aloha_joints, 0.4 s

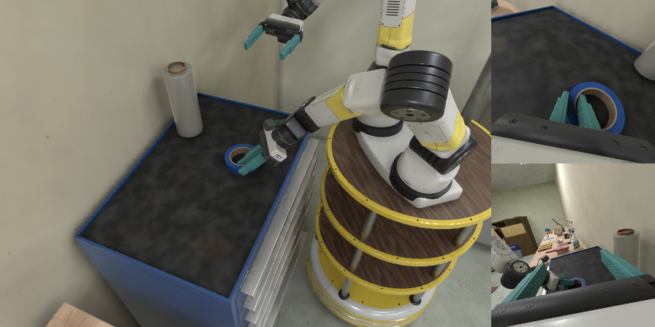R joints 42 -6 -9 135 76 84 44, 451 -236 266, 71 69 -13, 70 -72 1, 110. L joints 20 34 55 137 56 -51 121, 584 -18 22, 74 -10 -67, -14 -99 0, 20. Camera 713 699 819, -13 -67 -73, -97 24 -5
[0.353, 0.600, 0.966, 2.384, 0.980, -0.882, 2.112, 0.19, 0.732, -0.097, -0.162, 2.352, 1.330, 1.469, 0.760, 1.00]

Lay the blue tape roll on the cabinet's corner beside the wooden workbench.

[0.353, 0.598, 0.966, 2.384, 0.983, -0.880, 2.110, 0.09, 0.732, -0.097, -0.162, 2.352, 1.330, 1.469, 0.760, 1.00]
